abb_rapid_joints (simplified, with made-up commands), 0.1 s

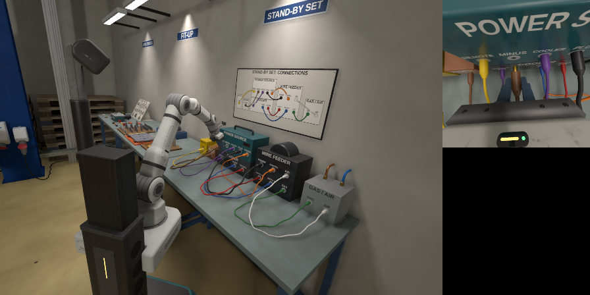R joints 11 28 88 -21 40 40, 705 -176 174, 38 -31 -87, -61 -79 1, 20. Torso joints 439. Base. Camera -637 -457 616, 93 19 -31, 23 -97 7
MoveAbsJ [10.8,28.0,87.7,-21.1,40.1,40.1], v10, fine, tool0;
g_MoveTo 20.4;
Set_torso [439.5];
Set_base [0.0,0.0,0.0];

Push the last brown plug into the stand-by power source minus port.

MoveAbsJ [11.1,28.6,86.6,-20.2,40.4,38.5], v50, fine, tool0;
g_MoveTo 0.2;
